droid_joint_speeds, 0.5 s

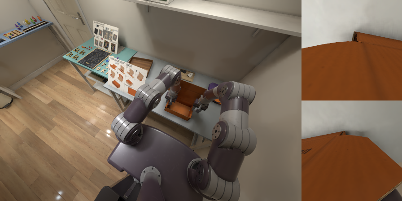R joints -9 57 11 85 2 27 5, 505 -116 87, 1 1 -100, 5 -100 -1, 36. L joints -11 65 13 79 -11 26 23, 493 120 32, -2 9 -100, 3 -100 -9, 26. Torso joints 797. Base. Camera 0 34 857, 45 25 -86, 49 -87 0

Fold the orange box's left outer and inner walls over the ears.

[0.00, 0.00, 0.00, 0.00, 0.00, 0.00, 0.00, 0.62, 0.07, -0.02, 0.01, 0.04, 0.29, -0.07, -0.33, 0.72, 0.000, 0.000, 0.000, 0.000]
